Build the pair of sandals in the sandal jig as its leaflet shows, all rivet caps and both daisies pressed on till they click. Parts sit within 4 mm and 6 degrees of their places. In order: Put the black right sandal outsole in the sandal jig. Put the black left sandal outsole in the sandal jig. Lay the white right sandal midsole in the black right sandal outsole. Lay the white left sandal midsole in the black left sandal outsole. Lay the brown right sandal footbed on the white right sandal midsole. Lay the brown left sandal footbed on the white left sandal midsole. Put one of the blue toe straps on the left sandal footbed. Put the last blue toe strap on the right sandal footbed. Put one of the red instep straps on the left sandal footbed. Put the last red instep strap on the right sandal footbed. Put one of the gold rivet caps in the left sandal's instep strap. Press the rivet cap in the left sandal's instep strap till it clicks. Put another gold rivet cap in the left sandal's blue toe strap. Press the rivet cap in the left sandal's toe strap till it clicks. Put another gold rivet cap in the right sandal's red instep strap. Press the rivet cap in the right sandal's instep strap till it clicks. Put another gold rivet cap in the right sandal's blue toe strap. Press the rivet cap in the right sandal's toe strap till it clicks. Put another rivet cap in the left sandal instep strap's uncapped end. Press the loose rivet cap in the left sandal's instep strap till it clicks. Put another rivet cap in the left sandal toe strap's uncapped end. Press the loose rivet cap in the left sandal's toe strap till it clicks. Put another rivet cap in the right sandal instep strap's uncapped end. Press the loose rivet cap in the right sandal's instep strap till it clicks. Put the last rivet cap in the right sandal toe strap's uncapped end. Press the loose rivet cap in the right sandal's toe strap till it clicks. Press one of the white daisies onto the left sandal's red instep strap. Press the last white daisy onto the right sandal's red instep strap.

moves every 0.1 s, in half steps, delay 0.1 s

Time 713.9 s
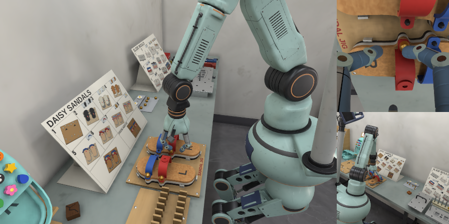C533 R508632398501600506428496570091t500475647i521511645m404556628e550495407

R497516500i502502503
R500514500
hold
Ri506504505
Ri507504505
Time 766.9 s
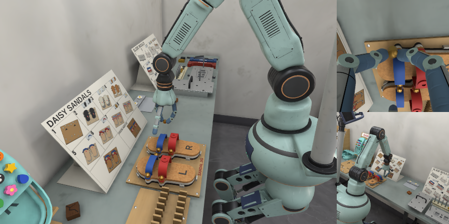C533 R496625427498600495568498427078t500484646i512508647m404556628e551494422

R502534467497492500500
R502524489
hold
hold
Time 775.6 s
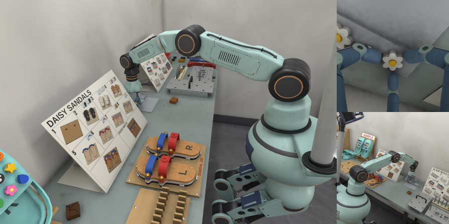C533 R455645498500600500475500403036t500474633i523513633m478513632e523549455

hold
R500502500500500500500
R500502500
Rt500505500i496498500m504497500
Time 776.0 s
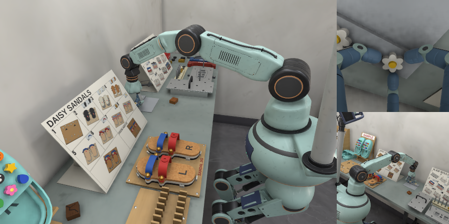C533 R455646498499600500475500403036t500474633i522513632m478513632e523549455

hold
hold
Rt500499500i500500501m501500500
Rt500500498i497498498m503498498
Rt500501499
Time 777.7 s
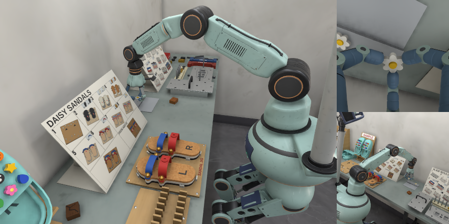C533 R462632491498600501460500409028t500477632i520511632m481511632e529529450

R563444430498544499500
R561448423498544499500
R556456414497544497500
R550466405497542497500
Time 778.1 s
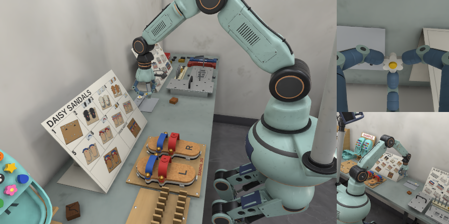C533 R476619475498600501432500427028t500477632i520511632m481511632e540508440

R538478401498538499500
R530486394498536499500
R523494393498534499500
R522498392498532499500
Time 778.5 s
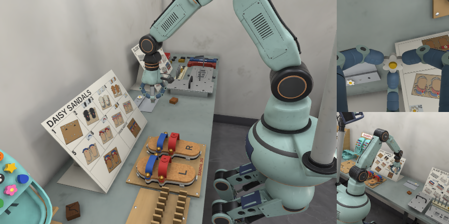C533 R485614453499600501413499451028t500477632i520511632m481511632e549497429

R520500388497532497500
R519500389498530499500
R519500389498530499500
R521500389497532500500
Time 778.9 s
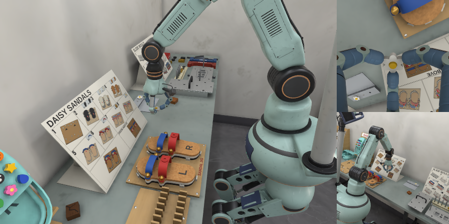C533 R489614429500600502404500473028t500477632i520511632m481511632e553493420

R519500392497532500500
R519500392498530499500
R519500389498532499500m502498499
R519500389497532500500
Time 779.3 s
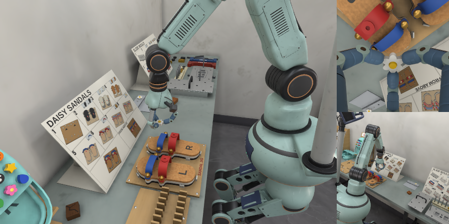C533 R493614405500600502400500497028t500477632i520511632m481511632e556491412

R520506394497530500500
R519512398497528500500
R513526427497520500500
R505536460498512499500
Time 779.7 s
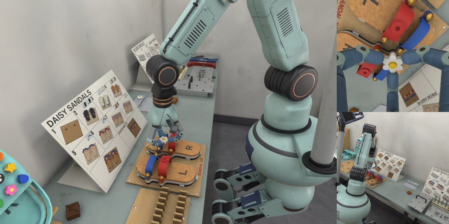C533 R497615382500600502402500520028t500477632i520511632m481510632e555492404

R502526486
R500508497
hold
R500500500499500502500
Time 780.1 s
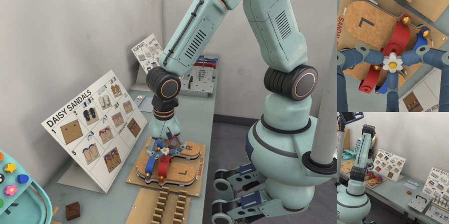C533 R498620377501600501403500525028t500477632i520511632m481510632e552494401

hold
hold
R498514499501498498500
R496528499
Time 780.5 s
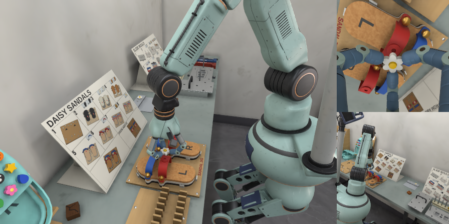C533 R498620377500600501403500525028t500477632i520511632m481510632e552494401

R494528498501498498500
R498522499
R500516500
R500514500
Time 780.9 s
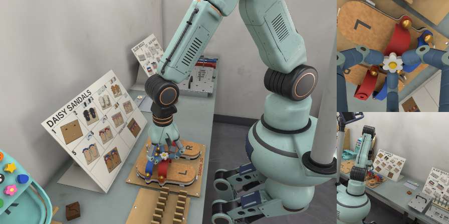C533 R497625376501600502403501524028t500477632i520511632m481510632e548497400

R500508500
hold
hold
R500504500i496497497m504498498
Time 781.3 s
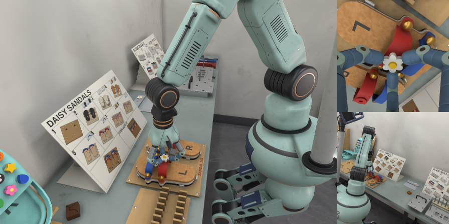C533 R497627376501600502403501524028t500477632i520511632m481510632e547498399

R500510500t500505497i492495495m507496496
R500512500t500507496i490493494m510494494
R500514500
R500516500i491494496
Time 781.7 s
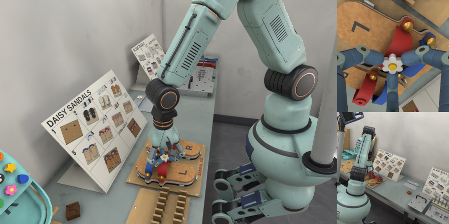C533 R497628376501600502403500524027t500478631i519510630m482510631e546498399

R500518500m509495496
R500518500m509495497
hold
hold
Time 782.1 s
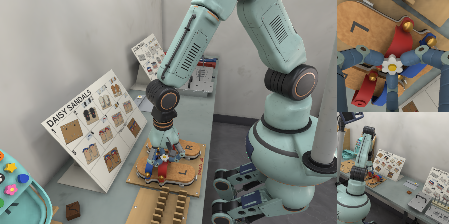C533 R497629376501600501403500524026t500478630i518510630m482510630e546499399

R501508498t500503499i495498498m505497498
R501502498t500501500i499500500m501500500
R500496500t500498500i502501500m499501500
R500492500t500497500m499501500
R500492500
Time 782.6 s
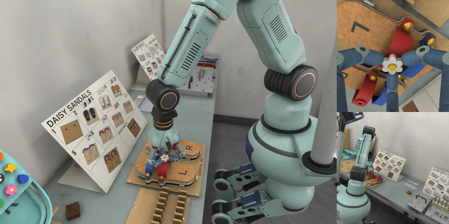C533 R497628376501600502403501524029t500477631i519511630m481511631e546498399

hold
hold
Rt500501500
R500496500t500502500i499500500
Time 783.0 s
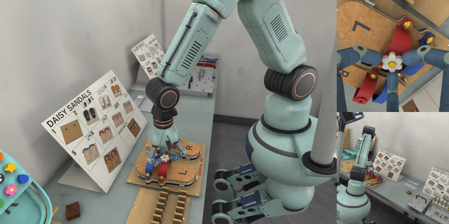C533 R497627376501600502403501524031t500475630i520511630m480511631e547498399

R502474501
R499450510500498500500t500500501i500500501m499501501
R497444540500486500500t500499501i502501502m498501501
R493450573500474500500t500498501m498502501
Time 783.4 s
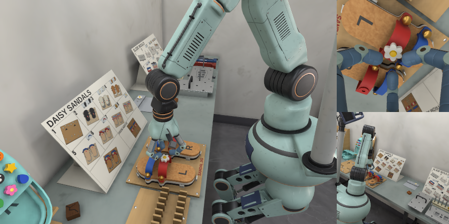C533 R497620378501600502402500522030t500476631i520511630m480511631e550495401

R490476597500468500500t500498501m498501501
R490502607501464498500t500499501i501501501m499501501
R490516610501464498500i501501501
R488518609500464500500
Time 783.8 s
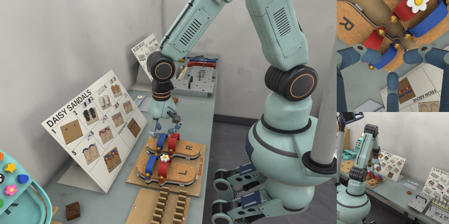C533 R495616399501600501400501497035t500474632i522512632m478513632e555491409

R488520609500462500500
R487520610503462500500
R484518608503464500500
R481518605502466501500
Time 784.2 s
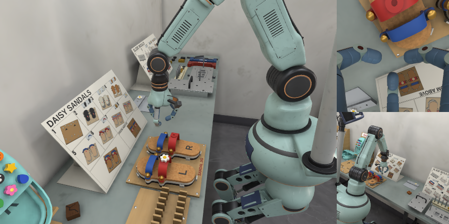C533 R493620423501600500405501469035t500474632i522513632m478513632e552493417

R477520610502464501500
R473520606503466500500
R468518607503466500500
R467518603500466500500
